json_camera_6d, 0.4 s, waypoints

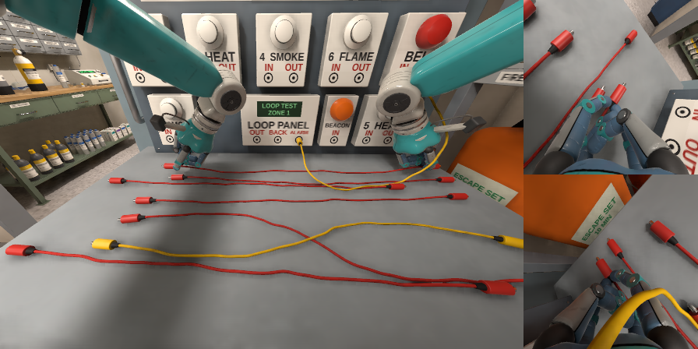R 404 -26 435, 64 62 45, -77 53 36, 0, tips 0 23 79, 8 0 124, 0 -6 96, -8 0 124. L -206 -26 437, -63 64 44, -78 -54 -32, 0, tips 0 -24 79, 8 0 124, 0 5 95, -8 0 124. Base. Head 0 32. Camera 246, 0 -85 -53
{"right": {"position": [0.404, -0.026, 0.435], "rotation": [0.012, 0.574, -0.819, -0.766, 0.531, 0.361], "gripper": 0.000, "thumb": [0.000, 0.023, 0.079], "index": [0.008, 0.000, 0.124], "middle": [0.000, -0.006, 0.096], "ring": [-0.008, 0.000, 0.124]}, "left": {"position": [-0.206, -0.026, 0.437], "rotation": [-0.029, 0.542, -0.840, -0.778, -0.540, -0.321], "gripper": 0.000, "thumb": [0.000, -0.024, 0.079], "index": [0.008, 0.000, 0.124], "middle": [0.000, 0.005, 0.095], "ring": [-0.008, 0.000, 0.124]}, "base": [0.000, 0.000, 0.000], "head": [0.000, 0.556]}

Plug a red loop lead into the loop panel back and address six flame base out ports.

{"right": {"position": [0.383, -0.005, 0.348], "rotation": [0.159, 0.535, -0.830, -0.742, 0.619, 0.257], "gripper": 0.000, "thumb": [0.000, 0.023, 0.084], "index": [0.000, 0.000, 0.120], "middle": [0.000, -0.011, 0.087], "ring": [0.000, 0.000, 0.121]}, "left": {"position": [-0.204, -0.008, 0.354], "rotation": [-0.186, 0.554, -0.812, -0.785, -0.580, -0.216], "gripper": 0.000, "thumb": [0.000, -0.023, 0.084], "index": [-0.002, 0.000, 0.119], "middle": [0.000, 0.012, 0.086], "ring": [0.003, 0.000, 0.118]}, "base": [0.000, 0.000, 0.001], "head": [0.000, 0.555]}
